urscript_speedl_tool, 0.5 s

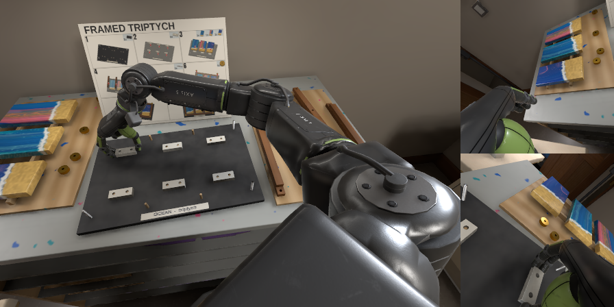R -299 462 401, 1 100 0, -98 1 -21, 51, tips 15 14 124, 24 80 125, 7 80 125, -10 42 56, -22 42 51. L -479 280 54, 0 100 1, 66 1 -75, 96, tips 15 12 123, 21 -106 124, 4 -106 125, -13 -107 122, -28 -104 102. Base. Head -41 50. Camera 495, 0 77 64, 100 0 0

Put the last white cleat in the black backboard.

speedl(in_tool([0.000, -0.002, 0.017, 0.00, 0.00, 0.00]), a=5) # right
rq_move(160) # right
set_thumb([-0.002, -0.024, 0.005]) # right
set_index([0.002, 0.012, 0.003]) # right
set_middle([0.000, 0.012, 0.002]) # right
set_ring([0.001, 0.003, -0.001]) # right
set_little([0.000, 0.000, 0.000]) # right
speedl(in_tool([0.000, 0.000, 0.000, 0.00, 0.00, 0.00]), a=5) # left
rq_move(0) # left
set_thumb([0.000, 0.000, 0.000]) # left
set_index([0.000, 0.000, 0.000]) # left
set_middle([0.000, 0.000, 0.000]) # left
set_ring([0.000, 0.000, 0.000]) # left
set_little([0.000, 0.000, 0.000]) # left
set_base([0.000, 0.000, 0.000])
set_head([0.00, 0.00])
